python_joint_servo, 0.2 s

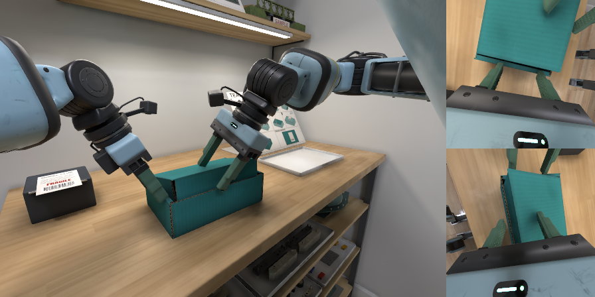R joints 126 39 -96 125 70 -62 3, 475 -52 926, 37 39 -84, 93 -8 37, 66. L joints 113 31 -80 92 99 -75 -36, 537 53 904, -5 -44 -90, -100 9 1, 69. Torso joints 364. Base. Camera 166 203 1086, 71 -65 -26, -68 -73 -1
right.servo_j([2.205, 0.674, -1.668, 2.187, 1.222, -1.081, 0.058])
right.gripper.move(0.066)
left.servo_j([1.966, 0.534, -1.399, 1.607, 1.733, -1.309, -0.623])
left.gripper.move(0.069)
torso.move(0.364)
base.move(0.000, 0.000, 0.000)

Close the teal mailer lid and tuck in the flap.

right.servo_j([2.177, 0.672, -1.692, 2.184, 1.230, -1.061, 0.064])
right.gripper.move(0.065)
left.servo_j([1.957, 0.533, -1.429, 1.609, 1.711, -1.281, -0.626])
torso.move(0.368)
